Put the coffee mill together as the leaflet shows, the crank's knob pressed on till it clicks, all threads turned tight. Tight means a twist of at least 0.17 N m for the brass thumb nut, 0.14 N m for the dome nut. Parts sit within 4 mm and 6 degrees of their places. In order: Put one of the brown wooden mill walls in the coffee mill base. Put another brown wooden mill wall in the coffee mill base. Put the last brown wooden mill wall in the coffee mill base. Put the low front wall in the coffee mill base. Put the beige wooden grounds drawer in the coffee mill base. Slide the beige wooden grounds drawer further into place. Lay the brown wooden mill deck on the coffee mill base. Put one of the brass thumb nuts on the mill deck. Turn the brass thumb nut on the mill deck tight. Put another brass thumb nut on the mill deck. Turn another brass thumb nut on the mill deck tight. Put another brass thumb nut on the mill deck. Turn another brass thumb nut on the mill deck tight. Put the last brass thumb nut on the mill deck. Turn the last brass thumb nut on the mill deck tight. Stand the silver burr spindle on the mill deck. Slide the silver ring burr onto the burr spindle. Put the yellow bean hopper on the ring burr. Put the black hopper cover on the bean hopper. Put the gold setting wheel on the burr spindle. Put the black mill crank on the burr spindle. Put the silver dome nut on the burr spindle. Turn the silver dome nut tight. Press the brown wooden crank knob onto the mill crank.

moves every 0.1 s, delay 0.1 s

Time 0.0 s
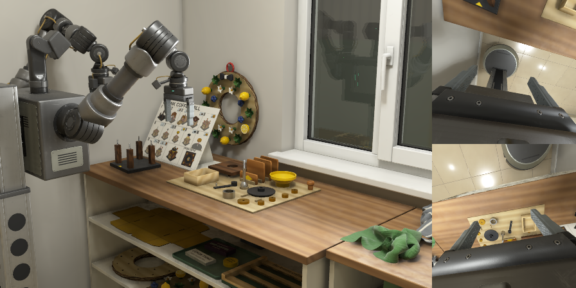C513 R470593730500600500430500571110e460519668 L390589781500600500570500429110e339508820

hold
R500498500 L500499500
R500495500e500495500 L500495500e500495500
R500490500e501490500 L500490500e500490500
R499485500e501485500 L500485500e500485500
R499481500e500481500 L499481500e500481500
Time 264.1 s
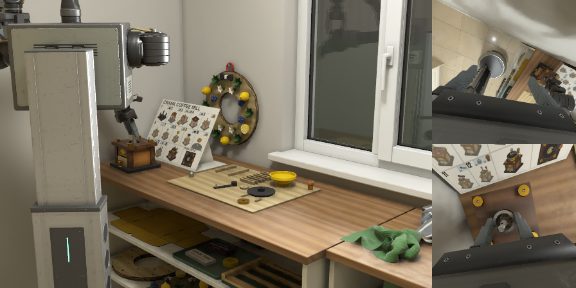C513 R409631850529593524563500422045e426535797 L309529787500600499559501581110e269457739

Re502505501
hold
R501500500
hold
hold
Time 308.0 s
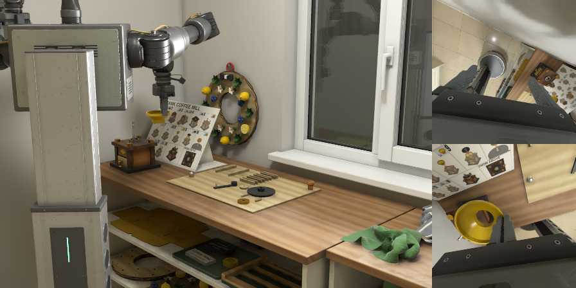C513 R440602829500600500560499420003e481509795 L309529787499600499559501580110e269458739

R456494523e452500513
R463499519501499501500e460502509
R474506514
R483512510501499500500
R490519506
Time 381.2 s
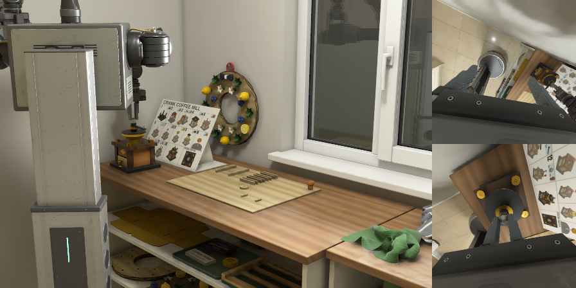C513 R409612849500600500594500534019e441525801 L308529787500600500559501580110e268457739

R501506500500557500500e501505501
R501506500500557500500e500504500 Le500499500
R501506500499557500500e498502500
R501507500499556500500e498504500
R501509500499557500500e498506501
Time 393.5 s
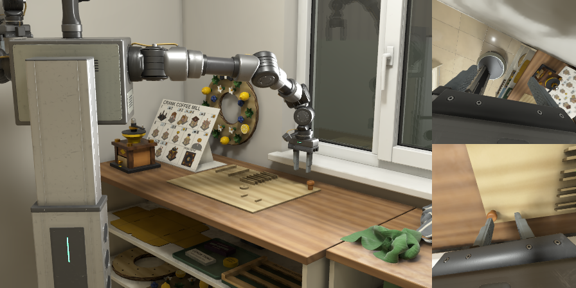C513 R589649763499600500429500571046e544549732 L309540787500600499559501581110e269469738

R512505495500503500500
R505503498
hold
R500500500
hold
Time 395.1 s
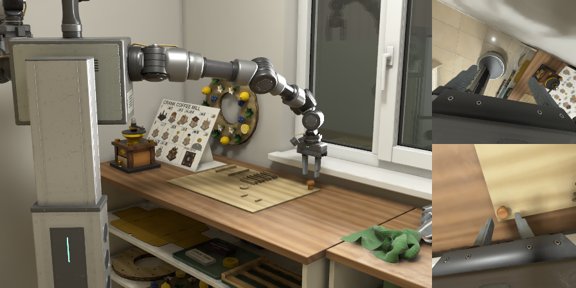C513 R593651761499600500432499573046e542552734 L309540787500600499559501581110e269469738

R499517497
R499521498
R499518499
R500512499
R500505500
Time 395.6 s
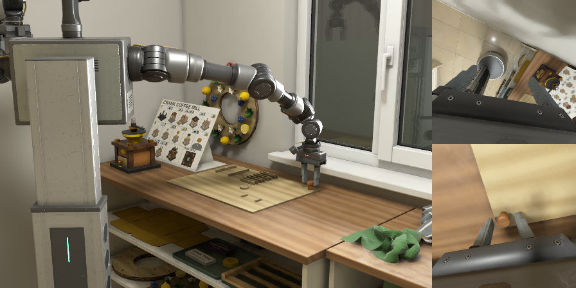C513 R593660760500600500432500573046e541558736 L309540787500600499559501581110e269469738

hold
hold
R500499499500500500460
R500500500500500500460
R500500500500500500460
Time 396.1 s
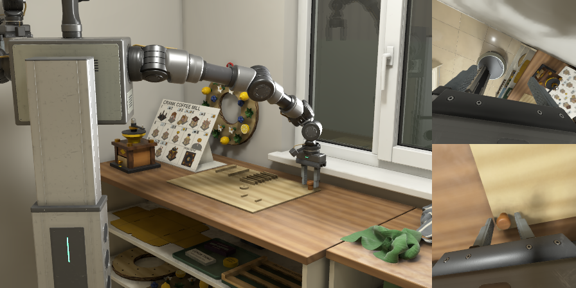C513 R593661760500600500432500574046e541559736 L309540787500600499559501581110e269469738

R500500500500500500460
hold
hold
hold
hold
R499496500
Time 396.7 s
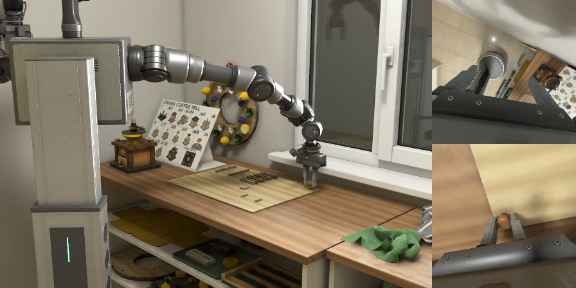C513 R593661760500600500432500574027e541559736 L309540787500600499559501581110e269469738

R499491500
R495482502500498500500
R489474505500494500500
R478471510500488500500
R467471514500482500500
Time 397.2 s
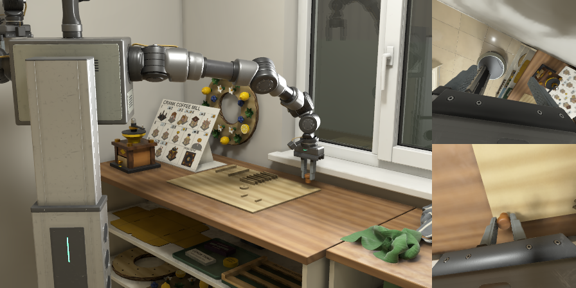C513 R588651762501600500426500567027e544548729 L309540787500600499559501581110e269469739

R457474519499477501500
R451477522499473501500
R448479524500471501500
R448481524500471501500
R447484525500470501500
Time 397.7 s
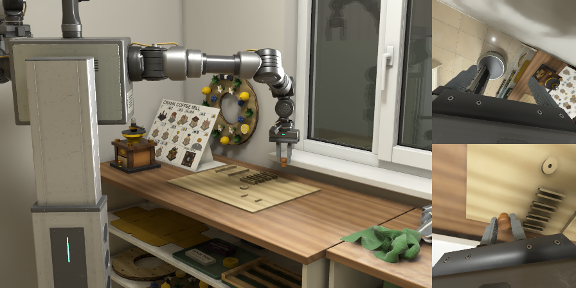C513 R565640772500600500404500529027e546542721 L309540787500600499559501581110e269469739

R446487525500469500500
R443489526500468500500
R438489528499466501500e495495529
R438487529499466501500e493492535
R439484529500466500500e490490537
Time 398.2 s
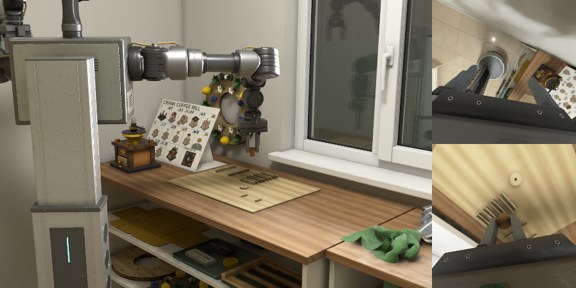C513 R534633785500600500405500470027e545541729 L309540787500600499559501581110e269469739

R441481527500467500500
R442478526499468501500
R442476526499468501500e480480545
R441476526500467500500e473470548
R440477528500467500500e469472548
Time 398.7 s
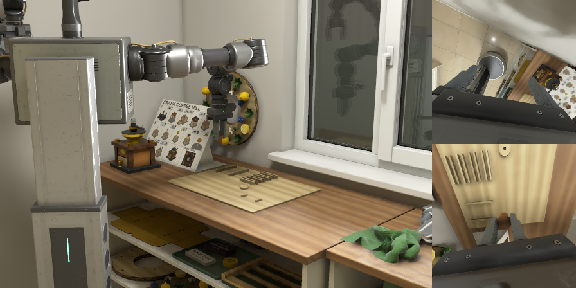C513 R499620800500600500445500417027e533530756 L309540787500600499559501581110e269469739

R438480528500466500500e464480548
R437483529500465501500e458484548
R436486529500464501500e454486546
R436487530500464501500e446479544
R436489529500465500500e443478539
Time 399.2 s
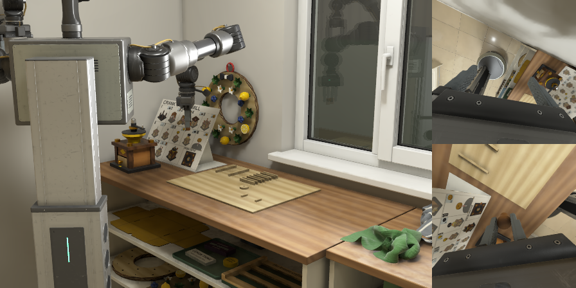C513 R465612815500600500508500400027e509520780 L309540787500600499559501581110e269469738

R436489529500465500500e442483534
R436490529500464500500e441489530
R441491527501466500500e443492524
R447493524501470501500e447494518
R456494520500475501500e455498513
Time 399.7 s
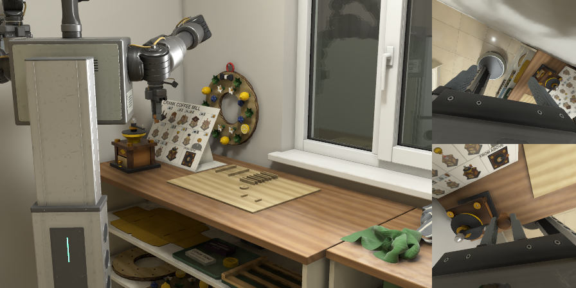C513 R432607829500600500565500424027e477513795 L308540787500600499559501581110e269469738

R466496516500481500500e465501509
R477497511501487500500
R486498507501492500500
R493499503500496500500
hold
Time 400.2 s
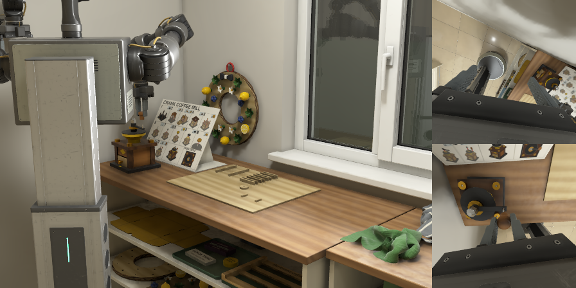C513 R420605834500600500580500440027e464514797 L308540787500600499559501581110e269469739

hold
hold
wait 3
R501503500
R502506501
R502510502
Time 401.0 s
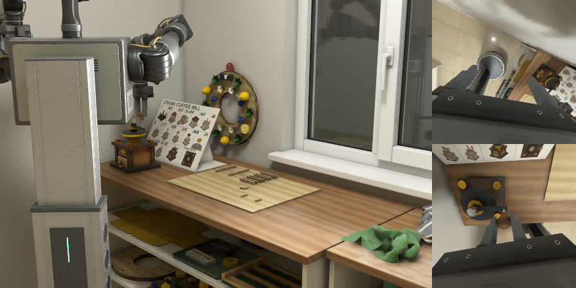C513 R421607834500600500580499440027e464514797 L308540787500600499559501581110e269469739

R502512502
R501513501
R500510500
R500507500
R500504500
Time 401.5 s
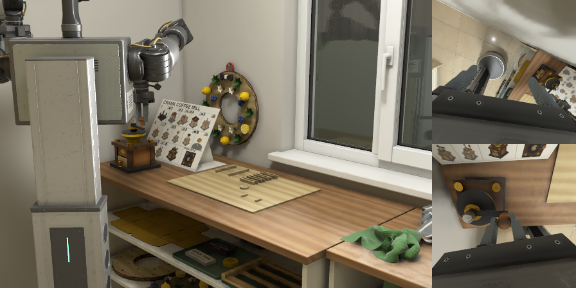C513 R421612835501600500580499440027e464518798 L308540787500600499559501581110e269469739

R500502500
hold
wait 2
R500501499
R500502499501500501500
R500505500502500502500
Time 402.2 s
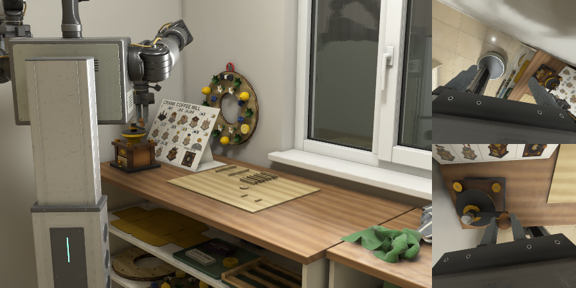C513 R421613835500600500580500440027e464519799 L308540787500600499559501581110e269469739

R500507501503500502500
R500509501503500503500
R499510502503500503500
R498512503503500503500
R497514505503500502500
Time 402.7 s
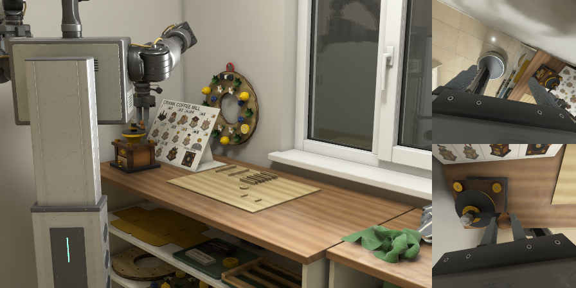C513 R422616834496600505580506440027e469521798 L309540786500600500559500580110e269469739

R496514506502500502500
R496514506502500502500
R495514507
hold
hold
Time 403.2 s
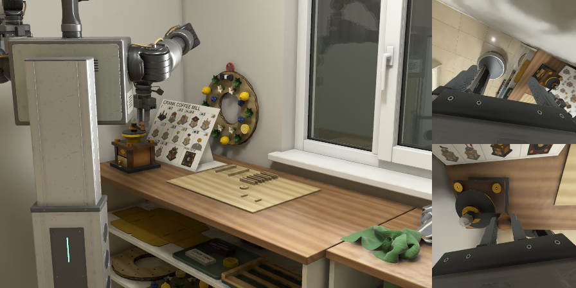C513 R422617834495600507580509440028e471522798 L309540786500600500559500580110e269469739

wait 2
R495513507
R495515507
R495516507
R495516507
hold
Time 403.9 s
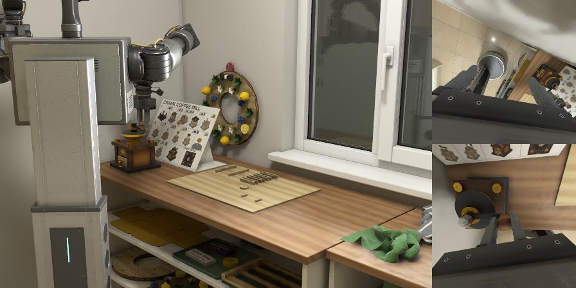C513 R422617834495600507580509440028e471523798 L309540786500600500559500581110e269469739

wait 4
R495511507
R495510506500499500500
R496506505498499499500
R497503504497500498500
R498500503496500498500
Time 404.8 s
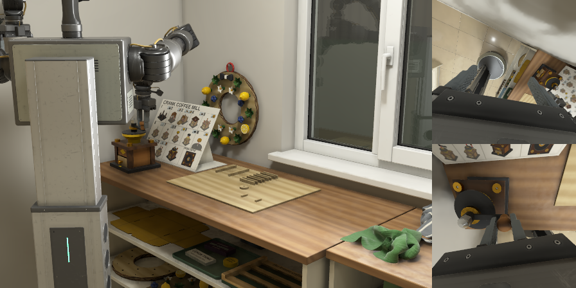C513 R421617835496600505580507441027e469522799 L309540786500600500559501581110e269469738

R499498502496500497500
R499496501497500497500
R499496500497500497500
R500496500497500498500 L501500500
hold
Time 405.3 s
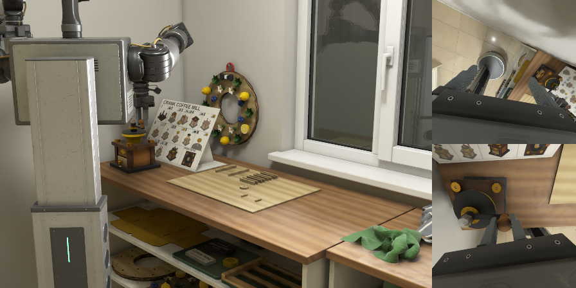C513 R421616835501600499580499440027e463521799 L308540787500600499559501581110e269469738

R500498501
L500500499
hold
R499499500
hold
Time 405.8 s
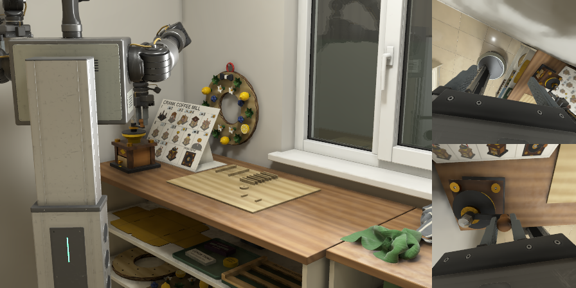C513 R421615835502600498580497440027e462521799 L309540787500600499559501581110e269469738

hold
hold
R500500500
R500501499501500501500
R500502499502501501500
R500503499502501502500
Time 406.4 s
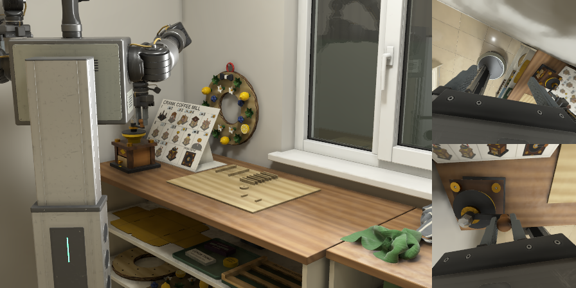C513 R421616835501600499580499440027e463521799 L309540787500600499559501580110e269469739

R500503499502501502500 L500500500
hold
hold
R500501500500500500500
hold
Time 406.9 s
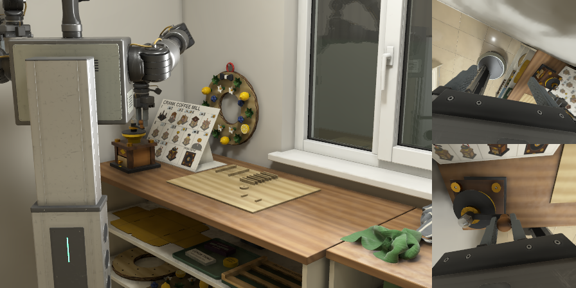C513 R421616835499600501579502439027e466522799 L309540787500600499559501581110e269469739

hold
hold
R500501500500500500517
hold
hold
hold
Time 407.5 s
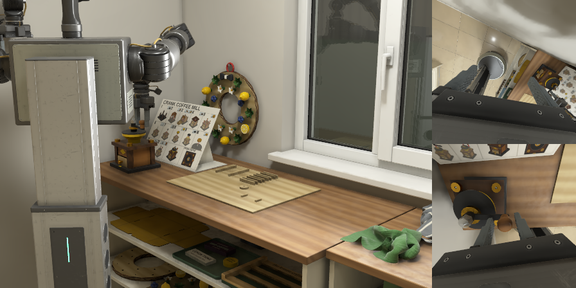C513 R421617835499600501579502439044e466522799 L309540787500600499559501581110e269469739

hold
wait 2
R500496500
R500491500
R500481500
R500474500500500500503
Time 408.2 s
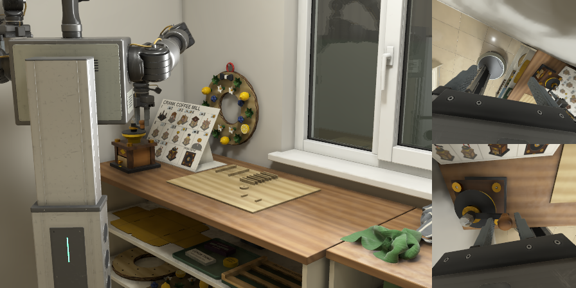C513 R421614835499600501579502439044e466519798 L309540787500600499559501581110e269469739

R500473499
R501476499499500499507e496482496
R501471500e496478494
R500465501499500499503
R500466500
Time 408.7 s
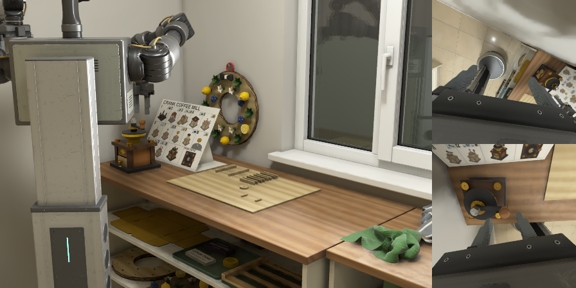C513 R421599835500600501579501439054e465508795 L309540787500600499559501580110e269469738

R500472499
R500480499
R500487500e496487496
R500495500
R500498500
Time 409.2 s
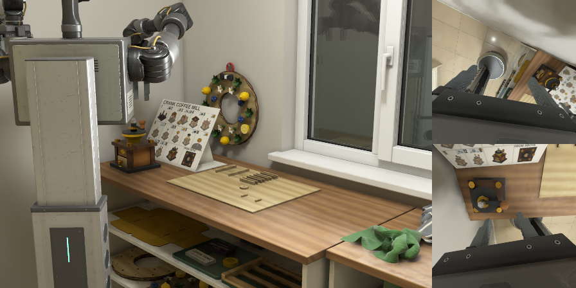C513 R421587835500600500579500439054e464501793 L309540787500600499559501581110e269469739

hold
hold
hold
hold
hold
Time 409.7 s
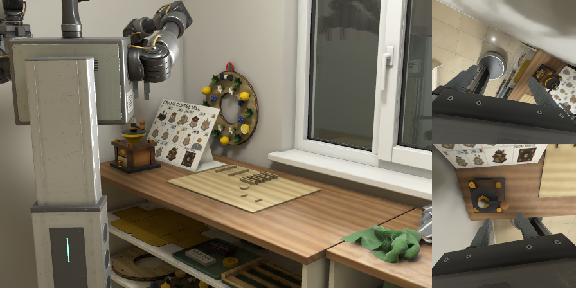C513 R421587835500600500579500439054e464501793 L309540787500600499559501581110e269469739

hold
hold
hold
hold
hold
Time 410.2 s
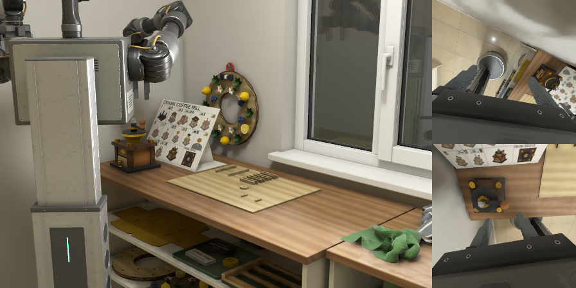C513 R421587835500600500579500439054e464501793 L309540787500600499559501581110e269469739

done
